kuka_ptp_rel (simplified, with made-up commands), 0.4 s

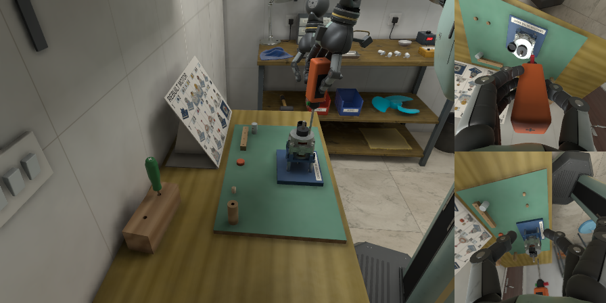R joints 111 47 -110 118 -63 19 -26, 462 -137 1079, -5 30 -95, -99 -17 0, 45, tips 0 -33 145, 23 102 129, 0 30 147, -23 102 129. L joints 137 25 -110 136 -70 21 139, 394 117 1168, 20 10 -97, -52 86 -2, 36, tips 0 29 144, 23 -19 146, 0 -24 146, -23 -23 146. Torso joints 824. Base. Camera 310 859 1459, 36 -73 -58, -91 -41 -4

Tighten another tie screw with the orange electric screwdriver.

R: PTP_REL {A1 -0.03, A2 0.03, A3 0.00, A4 0.12, A5 0.03, A6 -0.10, A7 0.08}
L: PTP_REL {A1 -1.82, A2 -1.29, A3 -0.12, A4 2.55, A5 1.03, A6 -3.26, A7 2.97}
L: GRIP(20.9)
